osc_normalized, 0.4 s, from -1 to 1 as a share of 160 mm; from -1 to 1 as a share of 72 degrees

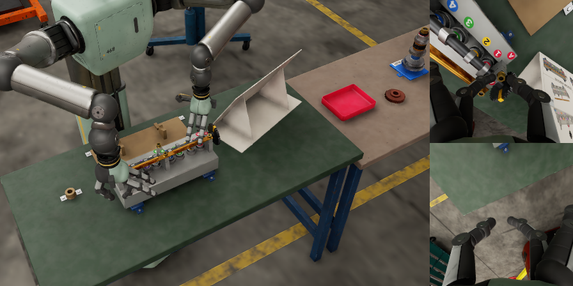R 576 -374 320, 1 1 -100, 58 81 1, 20, tips 0 -19 145, 23 103 129, 0 18 147, -23 103 129. L 417 113 164, 0 0 -100, -48 88 0, 19, tips 0 19 145, 23 -102 129, 0 -17 146, -23 -103 129. Base. Camera 1395 -801 1438, -49 49 -72, 71 70 0

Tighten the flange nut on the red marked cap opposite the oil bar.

[0.000, 0.000, 0.000, 0.000, 0.000, 0.000, 0.68, 0.000, 0.000, 0.000, 0.000, 0.000, 0.000, 0.000, 0.000, 0.000, 0.000, 0.000, 0.000, 0.000, 0.000, 0.000, -0.002, -0.002, 0.004, 0.91, 0.000, -0.046, -0.007, 0.000, -0.007, -0.007, 0.000, 0.036, -0.013, 0.000, -0.007, -0.007, 0.000, 0.000, 0.000]
